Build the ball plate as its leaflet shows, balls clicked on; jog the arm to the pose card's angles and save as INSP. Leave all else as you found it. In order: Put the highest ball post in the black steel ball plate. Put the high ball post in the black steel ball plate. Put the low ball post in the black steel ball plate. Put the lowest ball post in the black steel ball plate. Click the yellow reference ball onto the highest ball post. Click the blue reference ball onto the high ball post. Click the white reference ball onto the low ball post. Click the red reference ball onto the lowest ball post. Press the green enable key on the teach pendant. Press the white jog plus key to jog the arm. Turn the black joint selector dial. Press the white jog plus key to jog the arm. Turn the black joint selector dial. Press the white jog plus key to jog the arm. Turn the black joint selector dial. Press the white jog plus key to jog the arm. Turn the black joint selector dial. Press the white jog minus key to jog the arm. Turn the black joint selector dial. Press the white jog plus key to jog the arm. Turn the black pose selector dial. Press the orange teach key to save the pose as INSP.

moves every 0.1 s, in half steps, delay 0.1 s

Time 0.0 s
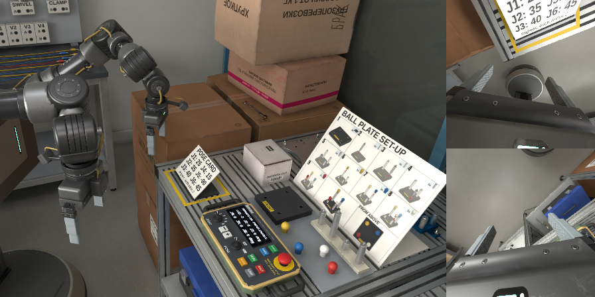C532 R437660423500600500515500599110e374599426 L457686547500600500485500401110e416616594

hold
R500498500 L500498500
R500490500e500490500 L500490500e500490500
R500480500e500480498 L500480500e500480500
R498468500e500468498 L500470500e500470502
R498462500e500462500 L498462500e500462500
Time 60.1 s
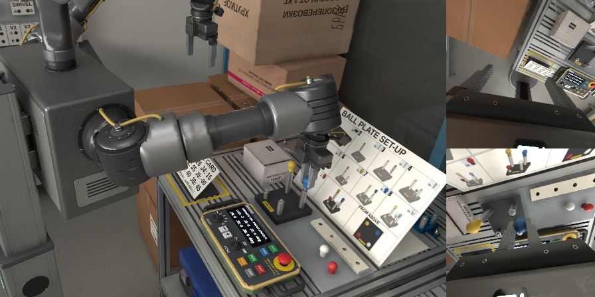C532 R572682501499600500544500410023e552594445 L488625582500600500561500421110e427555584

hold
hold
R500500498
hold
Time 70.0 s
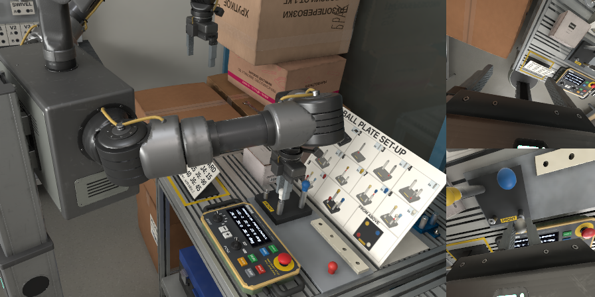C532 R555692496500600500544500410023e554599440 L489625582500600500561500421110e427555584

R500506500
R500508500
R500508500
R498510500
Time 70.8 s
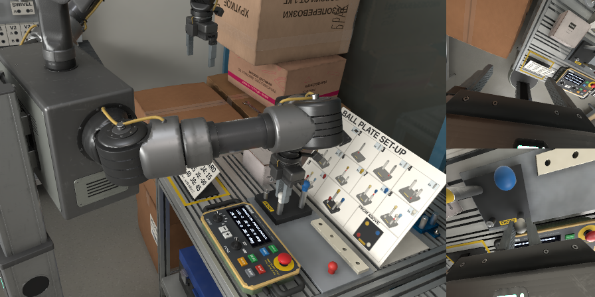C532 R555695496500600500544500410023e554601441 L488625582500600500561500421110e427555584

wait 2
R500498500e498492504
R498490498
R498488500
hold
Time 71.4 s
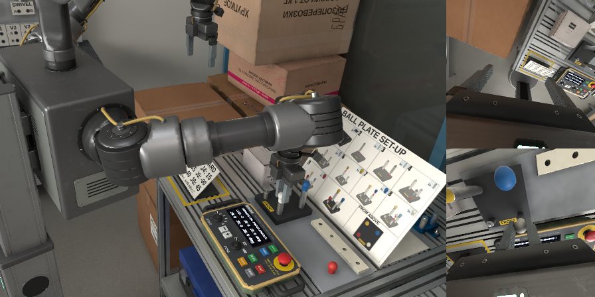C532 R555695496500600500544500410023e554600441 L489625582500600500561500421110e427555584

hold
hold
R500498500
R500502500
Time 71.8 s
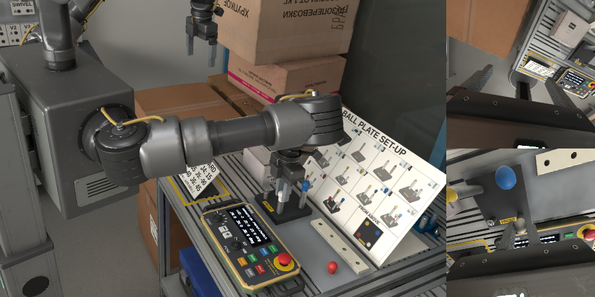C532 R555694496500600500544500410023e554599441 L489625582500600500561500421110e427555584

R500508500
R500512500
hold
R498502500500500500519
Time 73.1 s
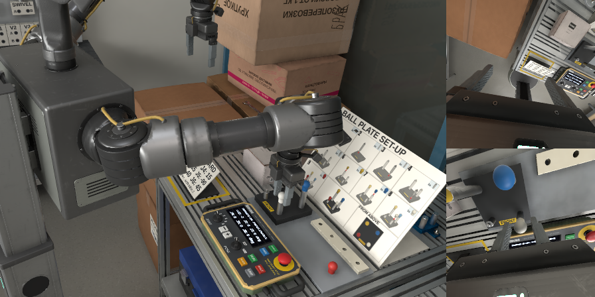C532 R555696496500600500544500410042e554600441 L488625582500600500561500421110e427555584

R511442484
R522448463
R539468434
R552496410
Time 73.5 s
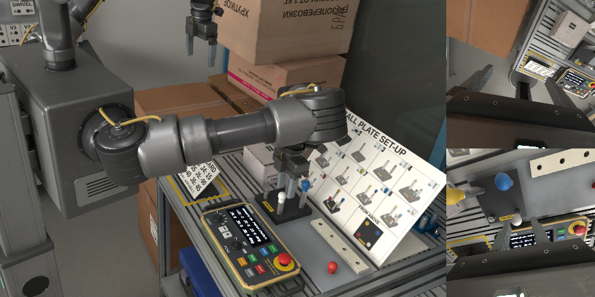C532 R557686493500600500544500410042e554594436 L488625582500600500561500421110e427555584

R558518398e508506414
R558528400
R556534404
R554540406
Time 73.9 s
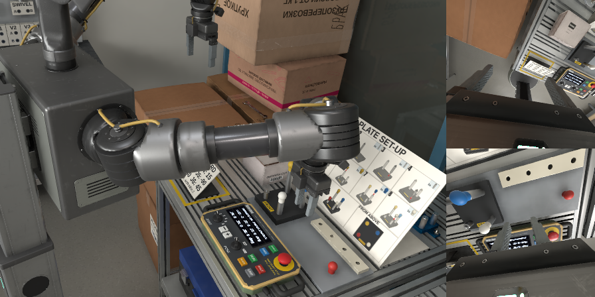C532 R567687476500600500544500410042e555595419 L489625582500600500561500421110e427555584

R554546406
R552550408
R547548420
R539542434e495516466
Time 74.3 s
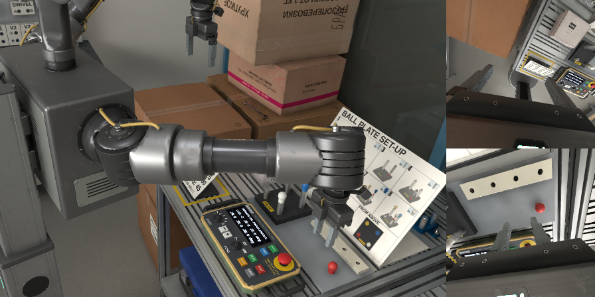C532 R579697454499600500544500410042e555601405 L488625582500600500561500421110e427555584

R522524463e497506482
R507508486
hold
hold
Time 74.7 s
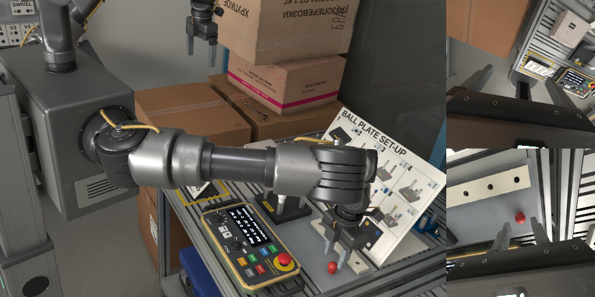C532 R584703445500600500544500410042e555604400 L489625582500600500561500421110e427555584

hold
R502520502
R502540502
R500546502
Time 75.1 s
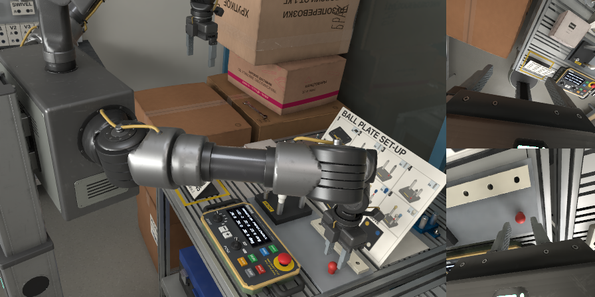C532 R584704445500600500544500410042e555604401 L488625582500600500561500421110e427555584

R500536502
R500520500500500498500
hold
hold
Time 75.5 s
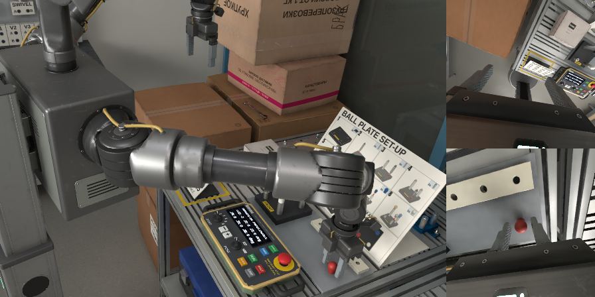C532 R585711446500600500544500410042e555609403 L489625582500600500561500421110e427555584

hold
R500500500500500500460
R500500500500500500460
R500500500500500500460
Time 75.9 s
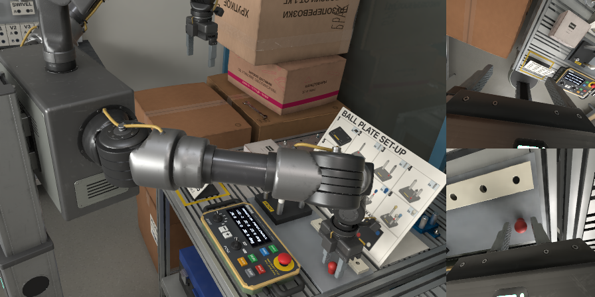C532 R585711445500600500544500410042e555609402 L489625582500600500561500421110e427555584

R498500500500500500461
hold
R500500500
hold
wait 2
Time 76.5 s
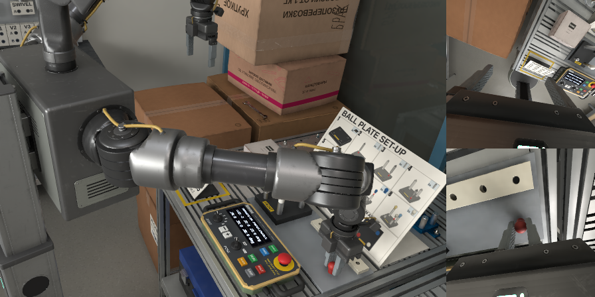C532 R584711445500600500544500410023e555609402 L489625582500600500561500421110e427555584

R500478500
R498458504
R485448525
R472450549
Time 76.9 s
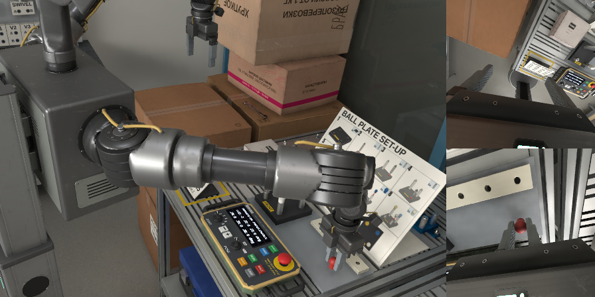C532 R585707446501600500544500410023e555607401 L489625582500600500561500421110e427555584

R461450570
R452452584
R448452592
R448454592
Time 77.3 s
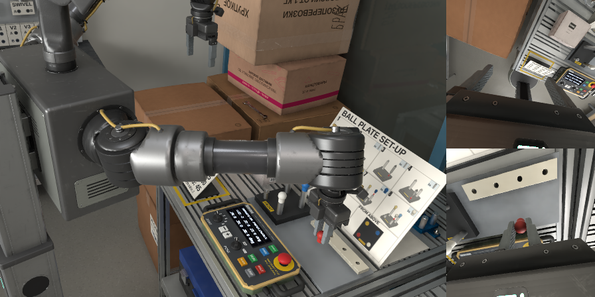C532 R576696461501600500544500410023e556601408 L489625582500600500561500421110e427555584

R446456592
R446460596
R446464596
R446468596e486466590
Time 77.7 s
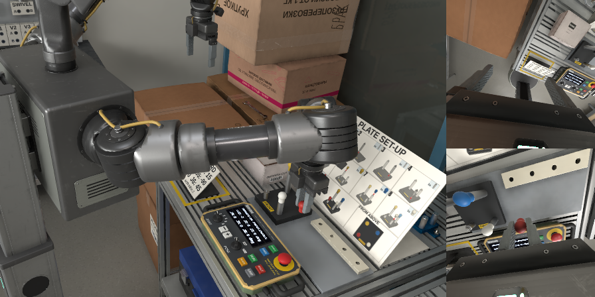C532 R565687480501600500544500410023e556597422 L488625582500600500561500421110e427555584

R446472598e480462595
R446478598e476474597
R444494600e474496597
R446510594
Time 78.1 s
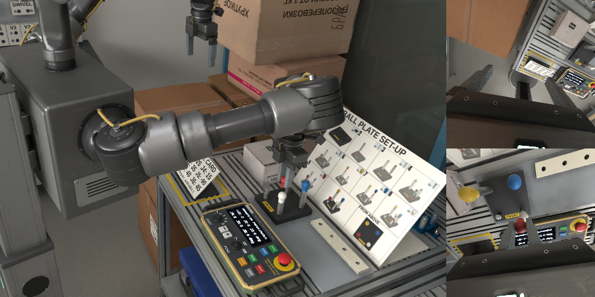C532 R554682501501600500544499410023e552591441 L488625582500600500561500421110e427555584

R459536570
R474552545
R487540519
R496516506
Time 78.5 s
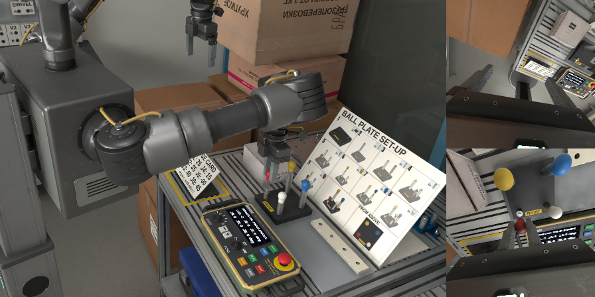C532 R546690514500600499544499410023e548595457 L488625582500600500561500421110e427555584

hold
hold
hold
R502518500
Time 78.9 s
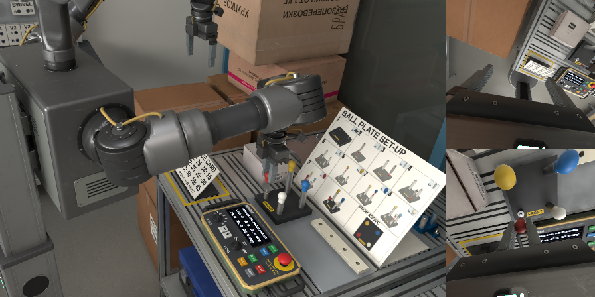C532 R546690514501600500544500410023e547597458 L488625582500600500561500421110e427555584

R502534498
R500536498
R500524500
R500516500
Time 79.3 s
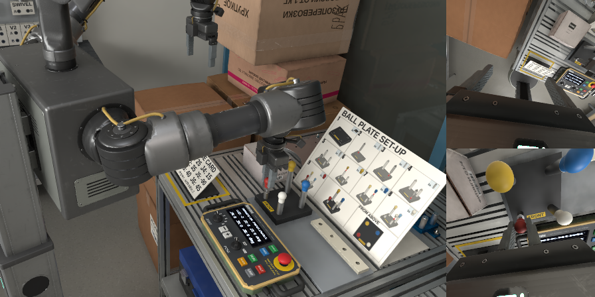C532 R546696514500600500544500410023e548600459 L489625582500600500561500421110e427555584

R500510500
R500506500
R500506500
R500508500
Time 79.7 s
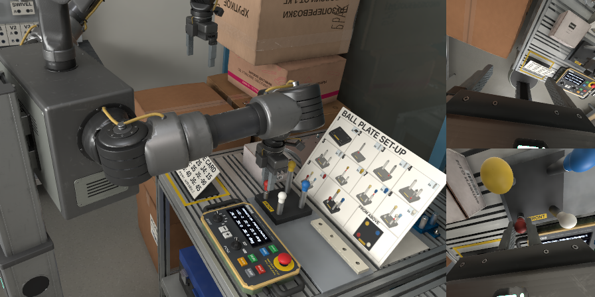C532 R546698514501600500544500410023e548602459 L488625582500600500561500421110e427555584

R498510500
R498512500
R500512500
hold
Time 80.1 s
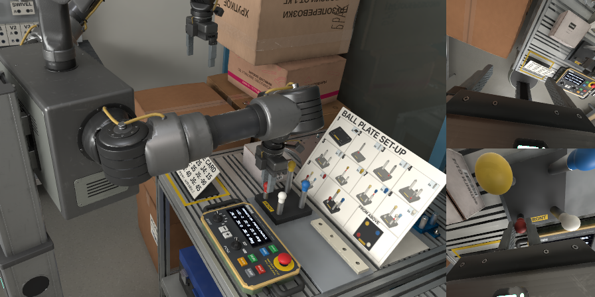C532 R546700514501600500544500410023e548604459 L488625582500600500561500421110e427555584

R500508500
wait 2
R500498500
R500490500
R500488500
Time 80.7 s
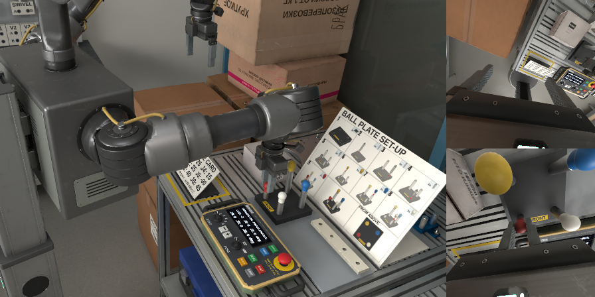C532 R546700514501600500544500410023e548604459 L488625582500600500561500421110e427555584

hold
hold
hold
hold
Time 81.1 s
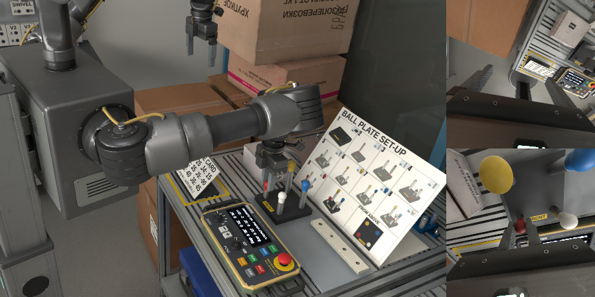C532 R546699514501600500544500410023e548603459 L488625582500600500561500421110e427555584

R500506500
R500512500
hold
R500504500500500500519
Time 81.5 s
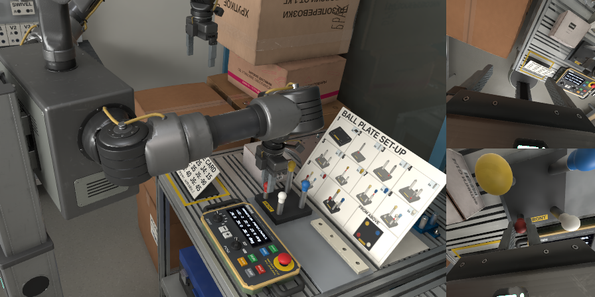C532 R546700514500600500544500410023e548604459 L488625582500600500561500421110e427555584

hold
hold
hold
hold
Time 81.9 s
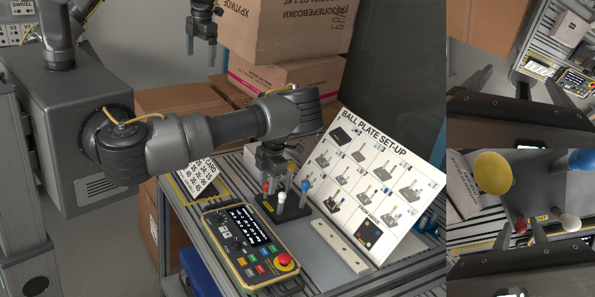C532 R546701514500600500544500410042e548604459 L488625582500600500561500421110e427555584

hold
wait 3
R500464500
R500434500
R498444500
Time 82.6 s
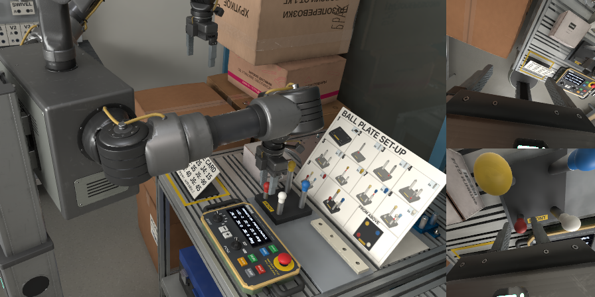C532 R546699514500600500544500410042e548603459 L489625582500600500561500421110e427555584

hold
hold
hold
hold
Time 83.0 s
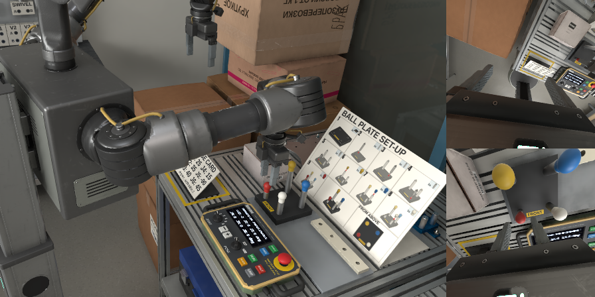C532 R546692514501600500544500410042e548598458 L488625582500600500561500421110e427555584

R500498500 B496500500
Re498492502 B486500500
B471500500
B457500500
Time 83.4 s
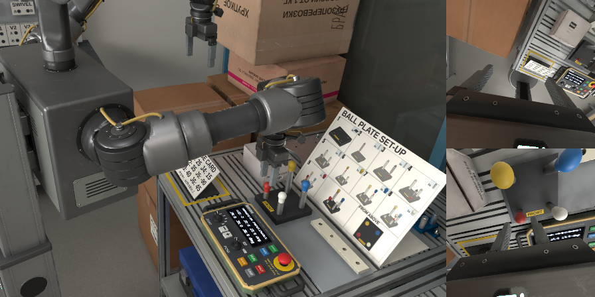C532 R545692513500600500544500410042e546598457 L487625581500600500561500421110e425555583

B448500500
B443500499
B441500499
B446500499
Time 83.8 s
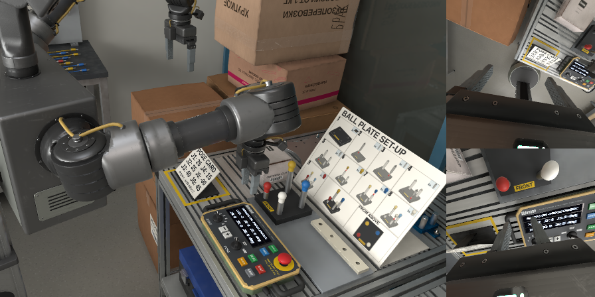C532 R528691500500600500544500410042e529597444 L470625568500600500561500421110e409555570

B457500500
B469500500
B484500500
hold
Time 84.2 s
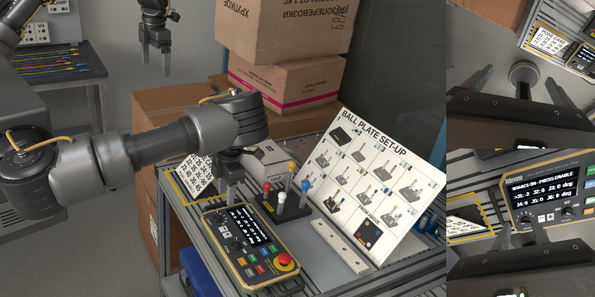C532 R513691488501600500544500410042e514597432 L456624556500600500561500421110e394555559

hold
hold
hold
hold
